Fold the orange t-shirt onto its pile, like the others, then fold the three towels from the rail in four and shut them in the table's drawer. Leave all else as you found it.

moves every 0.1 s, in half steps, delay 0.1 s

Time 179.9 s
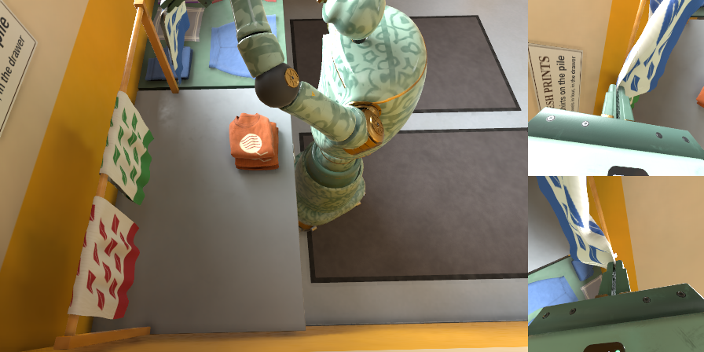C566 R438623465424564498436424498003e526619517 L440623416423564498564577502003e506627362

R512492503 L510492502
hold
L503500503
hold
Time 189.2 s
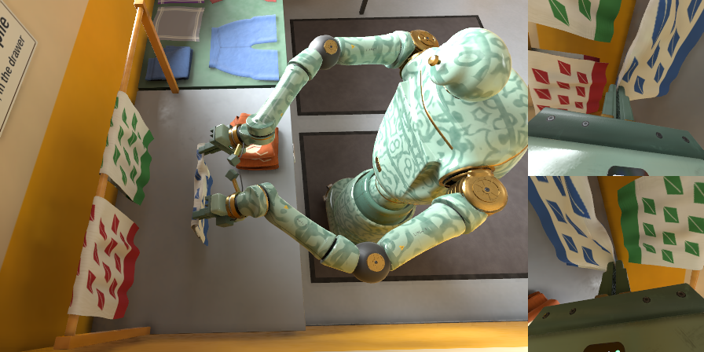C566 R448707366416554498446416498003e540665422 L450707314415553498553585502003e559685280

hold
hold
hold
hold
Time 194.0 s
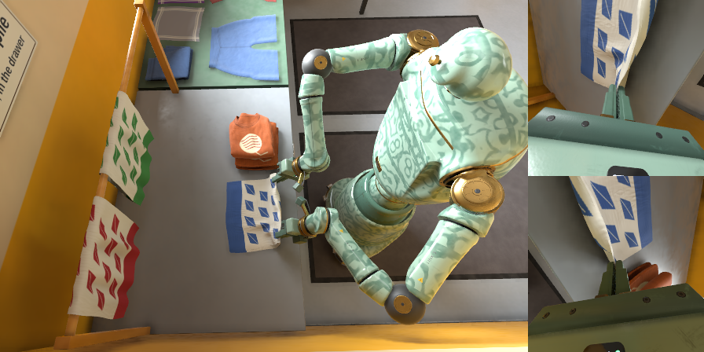C566 R508768367440580498420440498003e538682426 L512767314439579498579561502003e584706258

R532524501501500494500 L532526501501500494500
R530522500 L530524500501500494500
R528520501500500496500 L530522500500500496500
R528520501500500496500 L528518501500500496500
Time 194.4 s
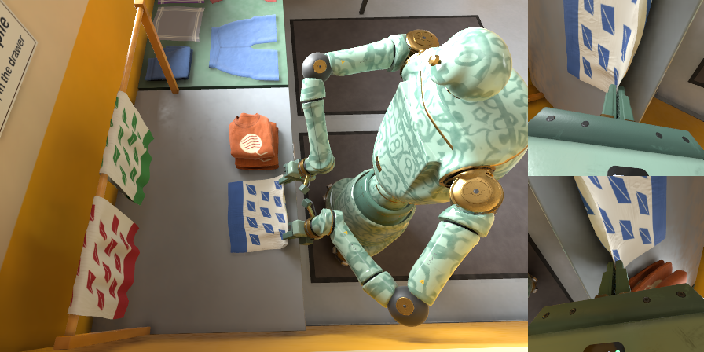C566 R514771367443582498418443498003e538684425 L517772314442581498581558502003e586707257

R526516500 L525516502e504496495
R523514501501500498500 L523514501499500497500
L515508500
R504504500 L506506501501500498500
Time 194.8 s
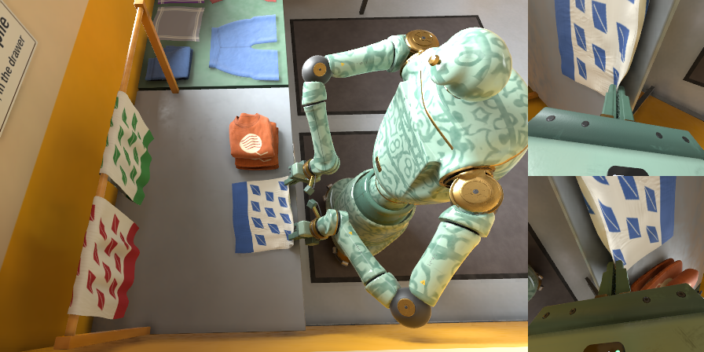C566 R518774367444583499417444498003e538686425 L522774315443582498582557501003e587708256

L500504500
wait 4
L500502500
hold
hold
R502502501500500500511 L500502500500500500511
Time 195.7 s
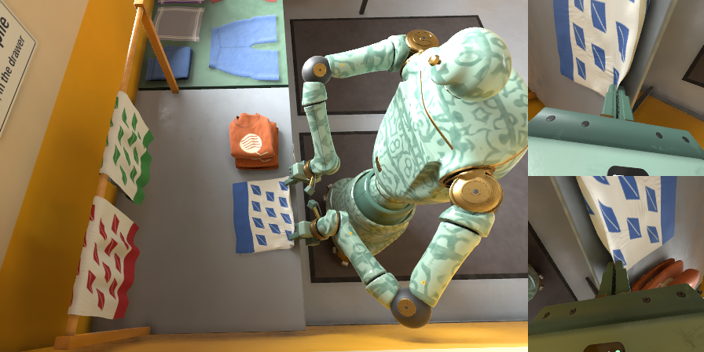C566 R518774367444583499417444498003e538686425 L522774315444583498583556502003e587708256

hold
hold
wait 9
R500504500
hold
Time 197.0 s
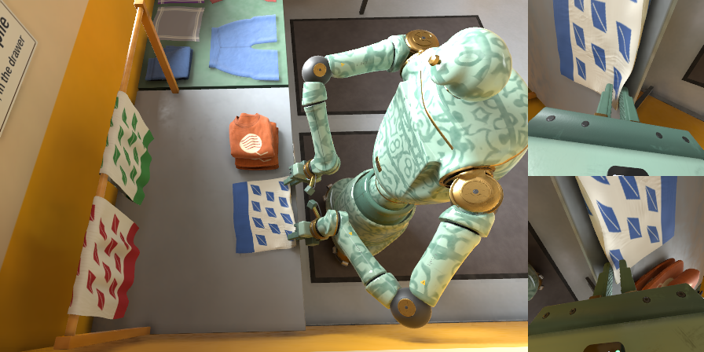C566 R518774367444583499417444498014e538686425 L522774315444583498583556502014e587708256

R500502500
hold
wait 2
B498500500
B497501500
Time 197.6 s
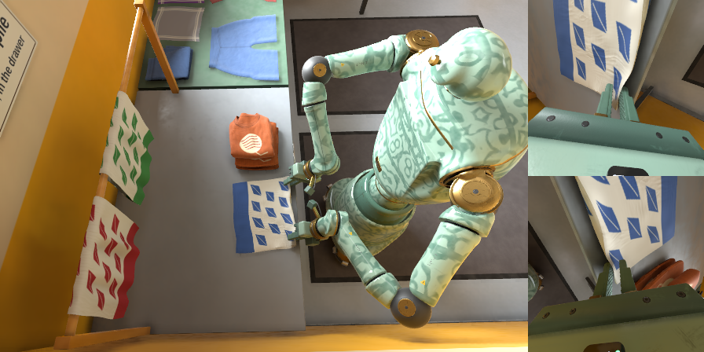C566 R518774367444583499417444498014e538686425 L522774315444583498583556502014e588708256

B495501500
B494500500
B493500500
B492500500
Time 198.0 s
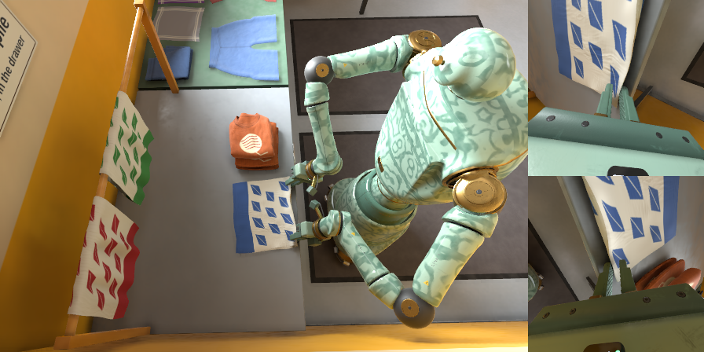C566 R521774368444583499417444498014e541686425 L524774315444583498583556502014e590708256

B490500500
L502502501 B490500500
B490500500
B490500500
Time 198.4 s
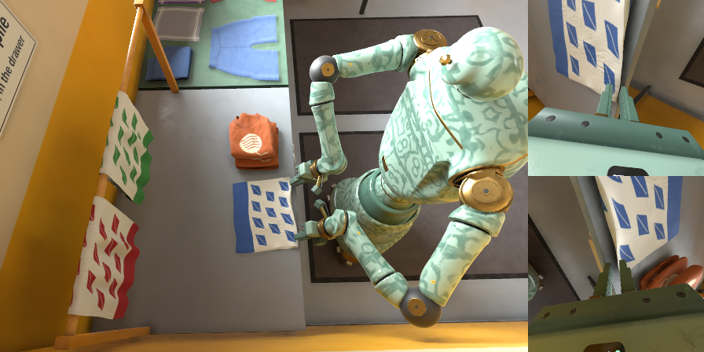C566 R525774368444583499417444498014e545686425 L529774315444583498583556502014e594708257

B491500500
B492500500
B493500500
B495500500
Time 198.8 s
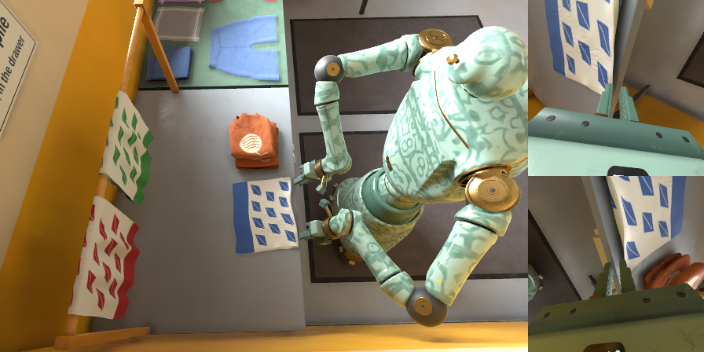C566 R529774368444583499417444498014e549686425 L533774316444583498583556502014e598708257

B497500500
hold
hold
hold
R502502501
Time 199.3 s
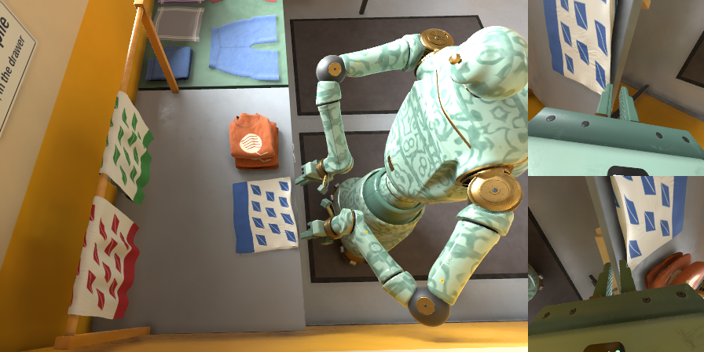C566 R530774368444583499417444498014e549686425 L533774316444583498583556502014e599708257

R506506501499500497500
R516514498496500489500
R529524498492502483500e499504513
R543530497489502475500e498504514
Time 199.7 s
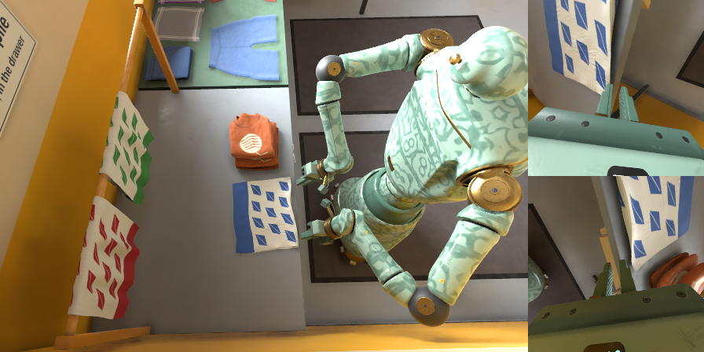C566 R534778368452587496412452500014e549687427 L533774316444583498583556502014e599708257

R557536494485504469500e497510521
R570538489482506462500e498516525
R583534486476508455500e500518530
R594528480472510450500e501522538
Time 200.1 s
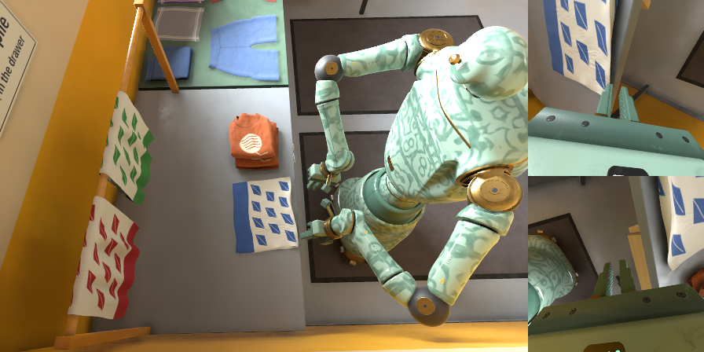C566 R548784366475596486403476509014e549691432 L533774315444583498583556502014e599708257

R604518471468514444500e501528542
R609506465462520437500e504532545
R606486457456526435500e506532551
R597466453453532433500e510532552
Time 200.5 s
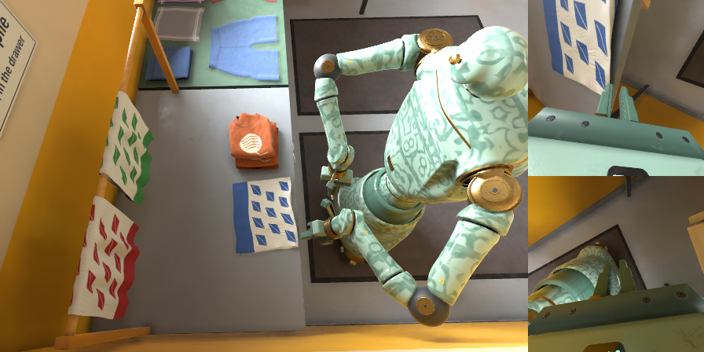C566 R573784357516588456408530525014e550699441 L533774316444583498583556502014e599708257

R583446449452538431500e513534556
R560428448450546430500e516536557
R531414450448554429500e520536559
R500408461447560431500e524536561
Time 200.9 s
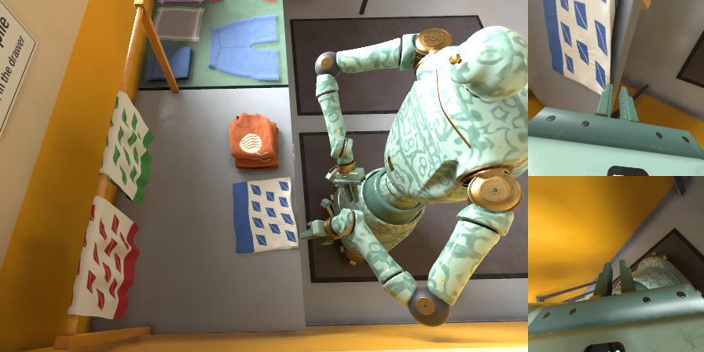C566 R583768346530551420448579531014e554707452 L533774316444583498583556502014e599708257

R468406473448566434500e528534560
R442414488453570438500e532534558
R416430507459576445500e533532554
R399454532466580452500e537530551
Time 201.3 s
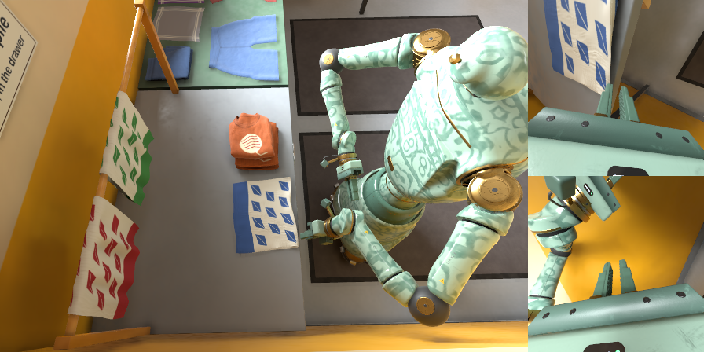C566 R569751345495515401501599515014e560714464 L533774316444583498583556502014e599708257

R392482557477582457500e537528549
R394510578487582459500e536526547
R403536597497580462500e537522545
R420554613508576466500e536516542
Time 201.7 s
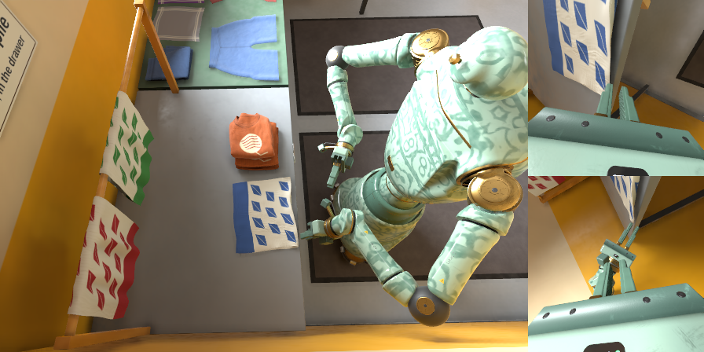C566 R550752360449515415530595499014e568720474 L533774316444583498583556502014e599708257

R442566623515572470500e536514538
R462570627521566472500e535512535
R480570625527558473500e533510534
R497566621531550474500e530508531
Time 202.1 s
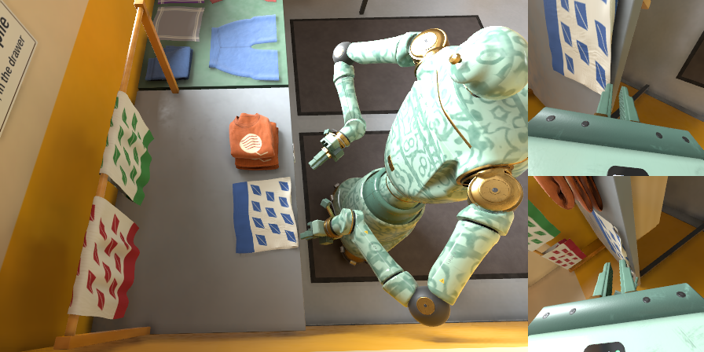C566 R541766387422539451548587493014e576722481 L533774316444583498583556502014e599708257

R512558612532542477500e527504527
R521550601531534479500e524502524
R525542587528528482500e523502521
R524532574524522484500e519502517
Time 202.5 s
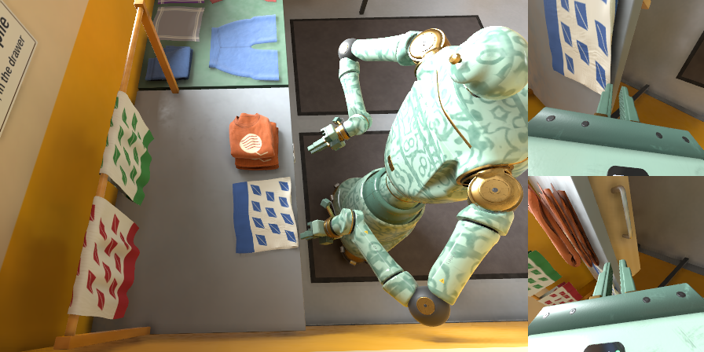C566 R545777410422561485561579498014e582723487 L533774316444583498583556502014e599708257

R522524560521516487500e515500515
R519518546517510490500e510500511
R513512530512508492500e508498508
R507508514e503500503
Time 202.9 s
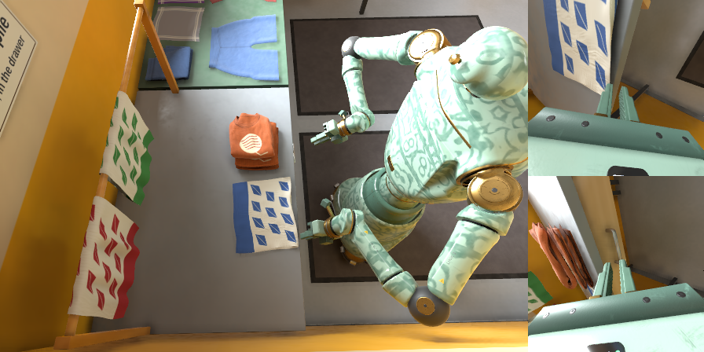C566 R549780419426567497567574502014e584723489 L533774316444583498583556502014e599708257

R502504505
hold
hold
hold
R498504499 L499488506503494499500
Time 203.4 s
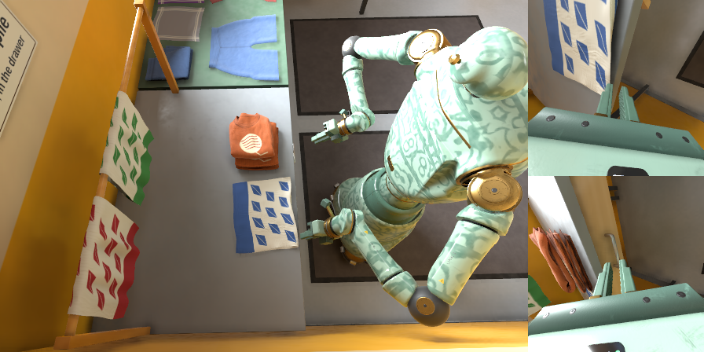C566 R549780419426567498567574502014e584723489 L533774316444583498583556502014e599708257

R496506498 L496472514507490499503
R495508498501500503500 L496462518510488498500
R493510497501500503503 L496460520510484498504
R492510499 L496458524512482499500
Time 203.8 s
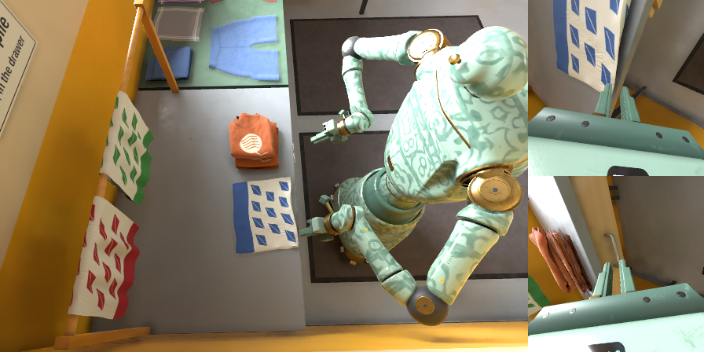C566 R548781419425566498566575502014e584724488 L533768318445584499583555511019e596706258

R492510499499500502500 L493458530512482499500
R490510498 L494464534514480497500
R490512498501500503500 L496472540515478496504
R490512498 L496476544515478496500
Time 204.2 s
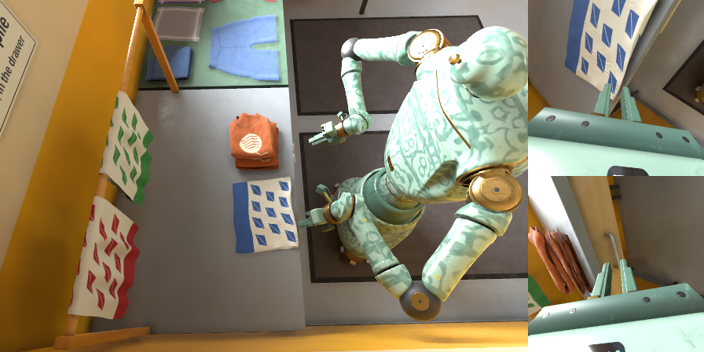C566 R546783418424565498565576502017e583725487 L531759325447585499581551528023e591705262

R490512498499500502504 L494480548515478496503
R488512497498500504500 L495480552517476496500
R489512495 L495480557518476495500
R488514497501500503500 L497480562518476495500e457490544
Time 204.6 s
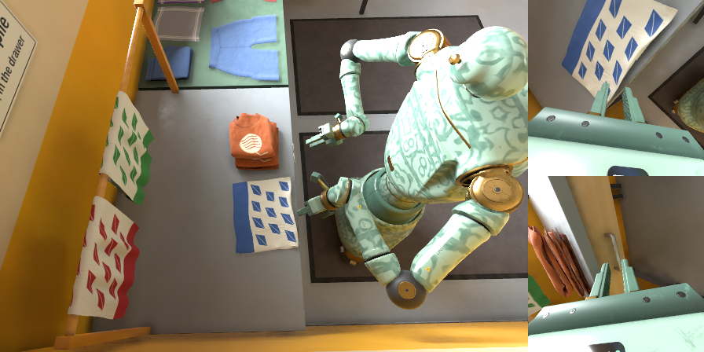C566 R543785418423564498564577502021e583726486 L530754336450587500576544548026e583706270

R488514497500500504503 L495482566518474495504e457488549
R488514497 L496484568518474495500
R488512497499500502500 L497484573518474495500
R488512497499500502500 L496486575519474497500
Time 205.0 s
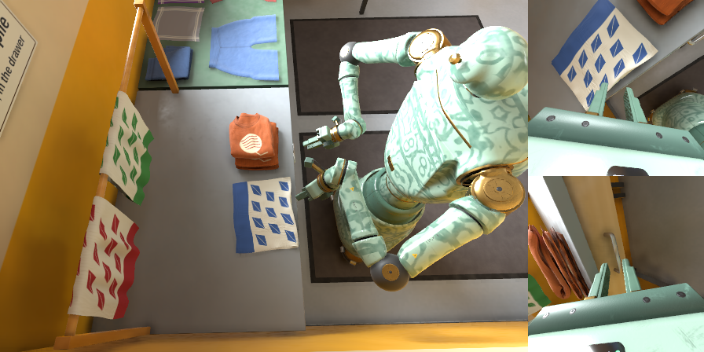C566 R540788417421562498562579502024e582726484 L529750350454589502567533567030e574705282

R488514497501500503500 L495488576519476497505
R488514497501500503500 L497490577518478495500
R489512495498500504504 L497490577518478495500
R491510496 L499492578517478496500
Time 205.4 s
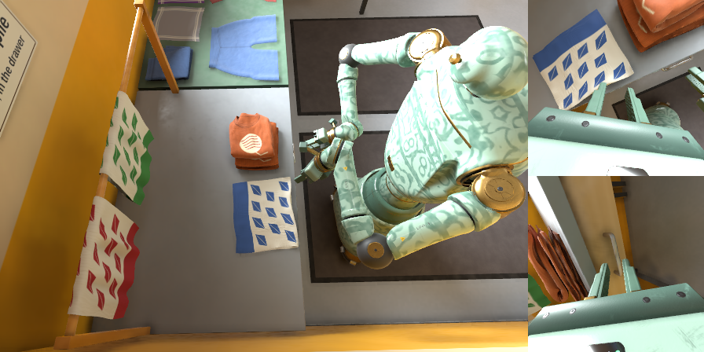C566 R537790416420560498560580501028e581727482 L528747369457590506552519583035e568704295

R492512499501500503500 L497494577514478497503
R490510498 L498496574514480497500
R490510498 L498498569514482497500
R491508496499500502500 L498500565512484497500
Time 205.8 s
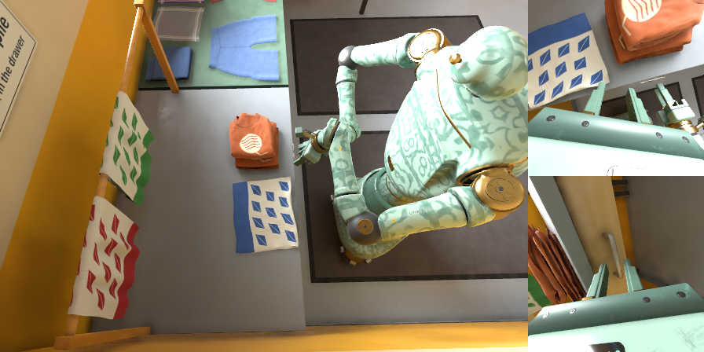C566 R535792416419559498559581502028e581728481 L528745383458590509540510591038e564704310

R495510498499500502503 L499500563511486496503
R496510500501500503500 L499500556510488498500
R495506498 L501500548509488500500
R496504498 L501500527
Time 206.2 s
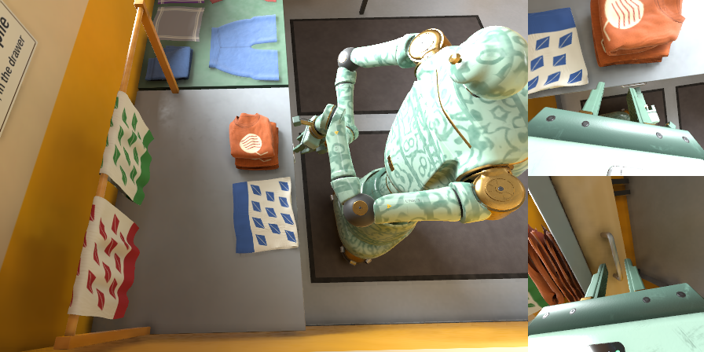C566 R534794415418558498558582502031e580729479 L527745397459591511529501596041e564704321

Re493494501
L500502500502500501500
hold
hold
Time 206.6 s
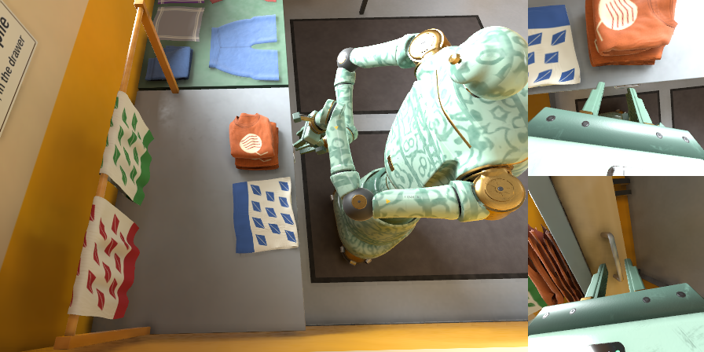C566 R533794415418558498558582502031e580729479 L527745398459591512528500596041e564704322

hold
R502502501
R504502506 B500501502
R507502514500502500500 B501502505
R509502519500504500500 B502503508
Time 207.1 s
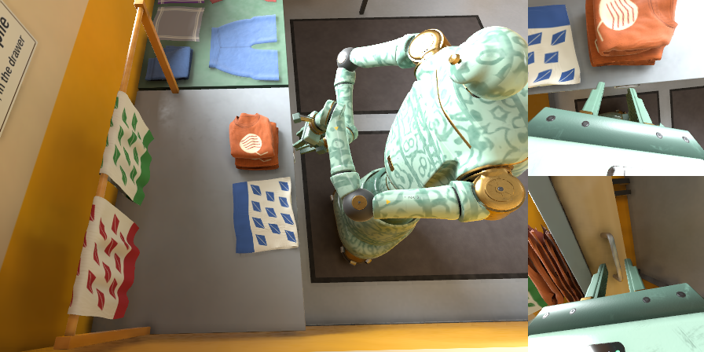C566 R534794416418558498558582502031e580728479 L527745397459590512528500596041e564704321

R509502524500504500500 B503504510
R511502529500504500500 B504505513
R514502537500506500500 B504506515
R516502542500508500500 B504506516
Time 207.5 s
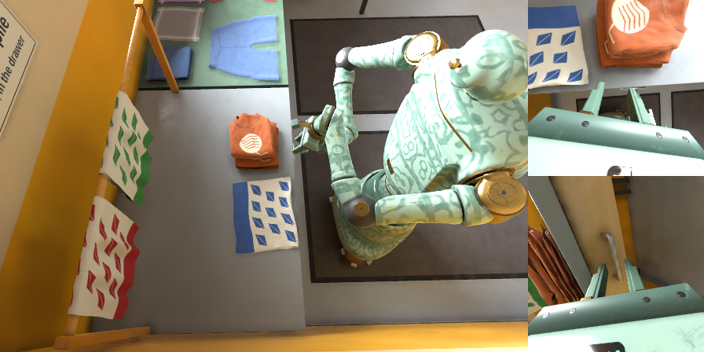C566 R534794415418558498558582502031e577727479 L525745390459590510524500597041e565704315

R519502546499508502500e516486529 B505507518
R520502548499508502500 B506508520
R521504551500508500500 B506508521
R522504553500510500500 B506509522
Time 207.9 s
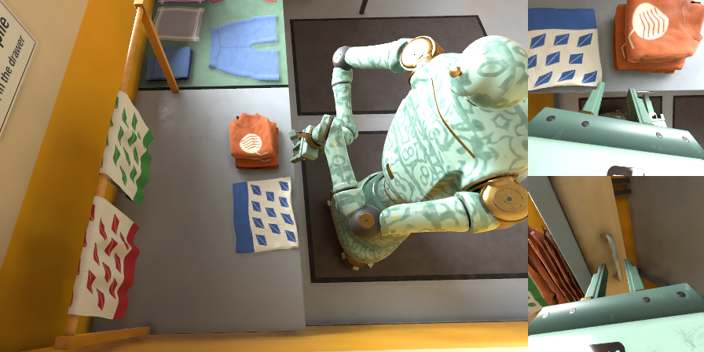C566 R534794416418558498558582502031e574725478 L523745380458590508518500598041e567704307

R523502556500510500500 B506509523
R524502554500510500500 B506509523
R523502556502510501500 B506509524
R525502557502510501500e518480530 B507509524
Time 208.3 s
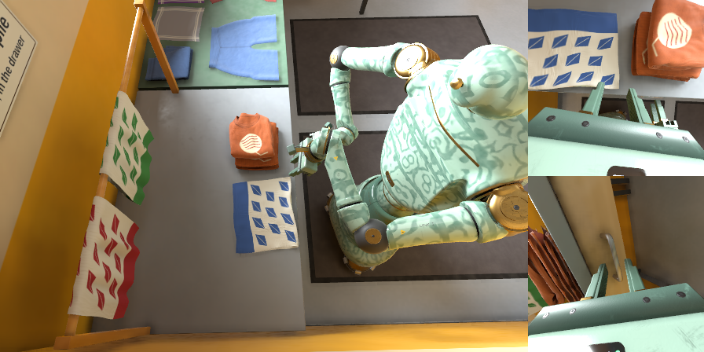C566 R534794416418557498557582502031e570722475 L521745367458590505511500599041e570704297

R523502556500510500500 B507509523
R521504553500508500500 B506509521
R521504551500508500500 B505508521
R520502548500508500500 B505508520
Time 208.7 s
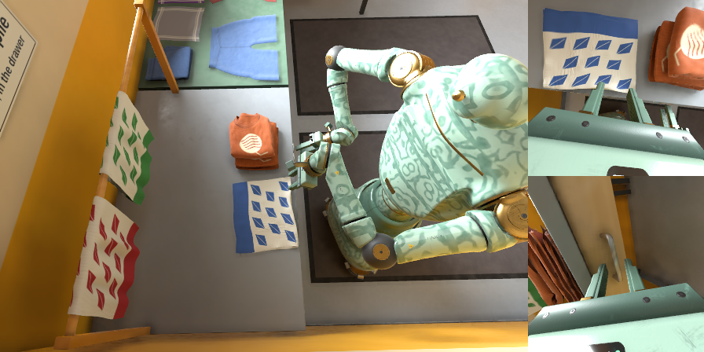C566 R534794416418558498558582502031e565718471 L520745354457590502505500600041e574704288

R518502545500508500500 B505507518
R516502538500506500500 B505506516
R516502533500506500500 B504505514
R513502530 B503505512
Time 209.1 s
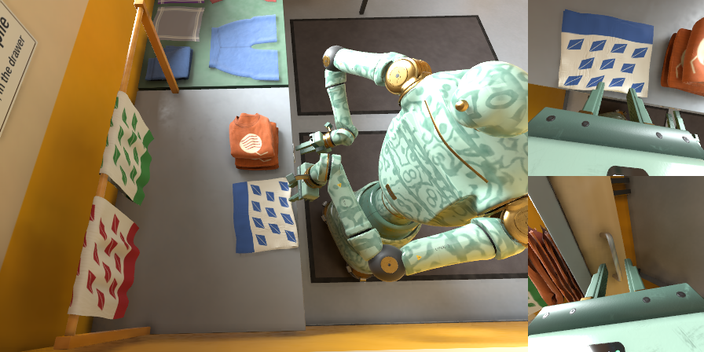C566 R534794415418558498558582502031e562716468 L520745344457590500500500600041e577704281

R509502524500504500500 B502504510
R506502516 B502503507
R504502511500502500500 B502502504
hold
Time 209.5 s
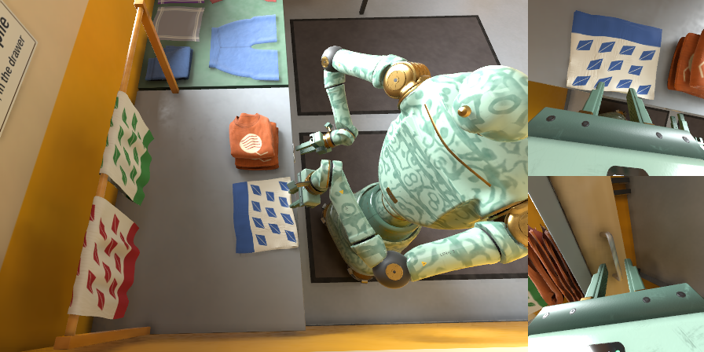C566 R534794415418558498558582502031e561714466 L520745340457590499497500600041e578704278

R501502503
hold
hold
hold
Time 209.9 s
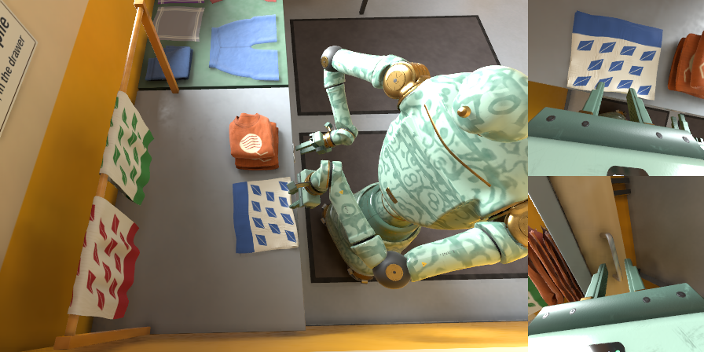C566 R534794415418558498558582502031e561714466 L520745340457590499497500600041e578704278

R494506499
R487510499500500500497
R484514497
R479516497
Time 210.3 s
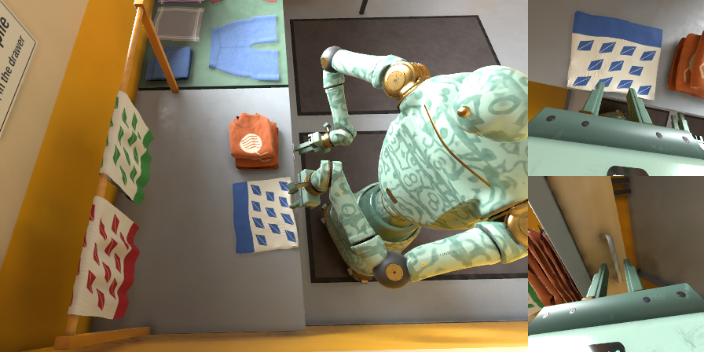C566 R532796415418558498558582502028e560715466 L520745340457590499497500600041e578704278

R477516499
R479514497
R484514497
R486512498
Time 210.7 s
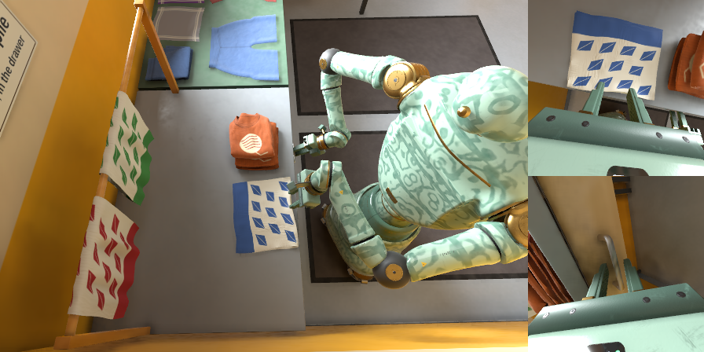C566 R527798415418558498558582502028e559716464 L520745340457590499497500600041e578704278

hold
hold
R500502500
R500502500500500500490
hold
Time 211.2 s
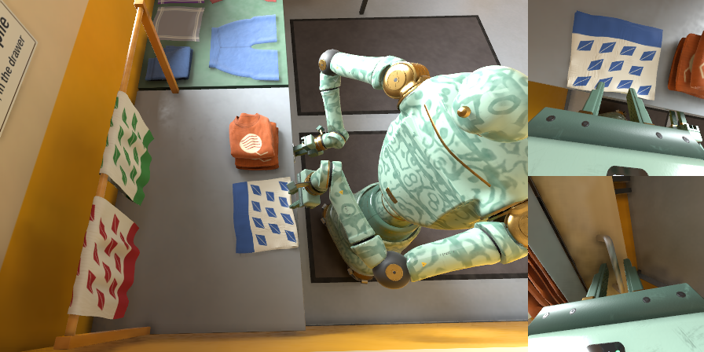C566 R526799415418558498558582502028e559716464 L520745340457590499497500600041e578704278

hold
hold
R502502501500500500491
hold
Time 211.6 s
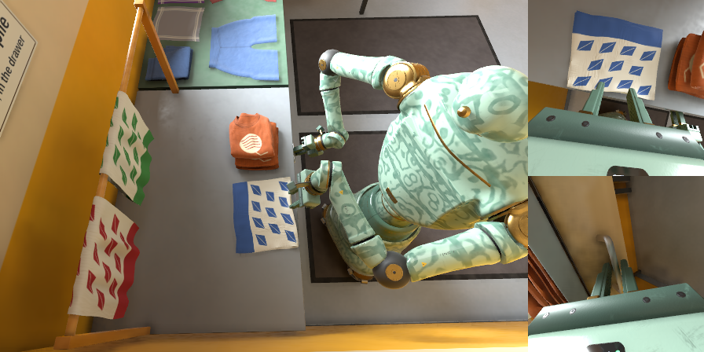C566 R526799415419558498558581502010e559716464 L520745340457590499497500600041e578704278

hold
hold
R500500500499500502495
R500500500499500502495
R500500500499502502495
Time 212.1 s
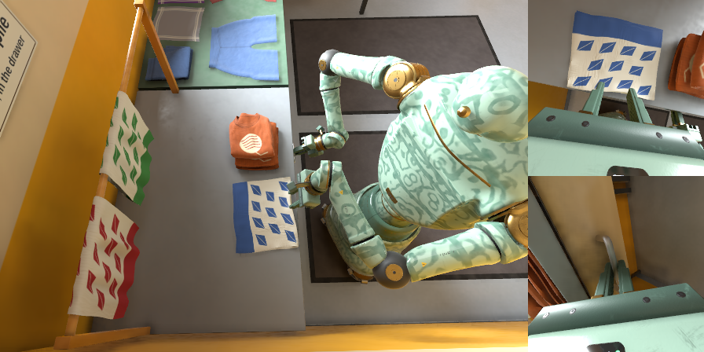C566 R526799415418558498557582502010e559716464 L520745340457590499497500600041e578704278

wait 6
R497500501
hold
hold
R502500501
R511500500
R522500501
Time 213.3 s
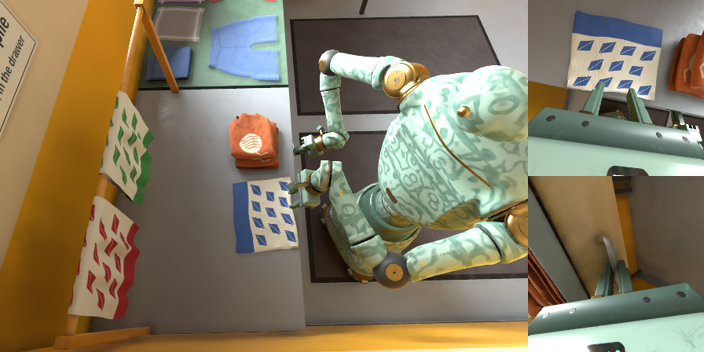C566 R526799415418557498557582502010e559716464 L520745340458591499497500600041e578704278

R534500502
R541500501
R543500501
R546500500499500497500
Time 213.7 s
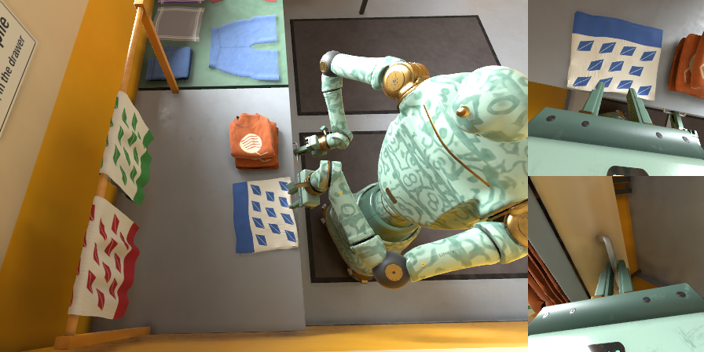C566 R532799415418557498557582502010e561718464 L520745340458591499497500600041e578704278

R548500501
R552500501
R554500502
R554500502
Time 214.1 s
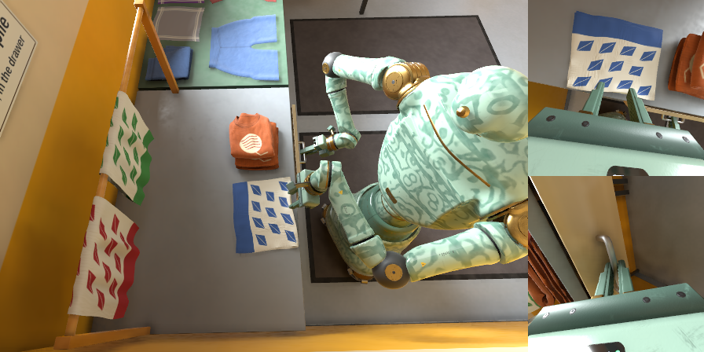C566 R541799415418557498557582502010e564720465 L520745340458591499497500600041e578704278

R554500502
R556500501
R558500502
R558500502
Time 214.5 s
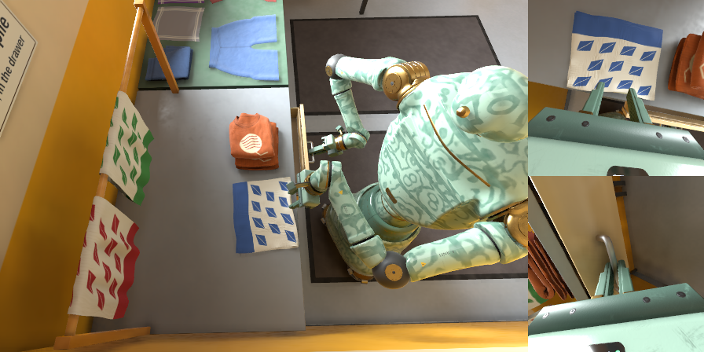C566 R551799415418557498557582502010e568723465 L520745340458591499497500600041e578704278

R558502502
R558502502
R559502500
R558502502
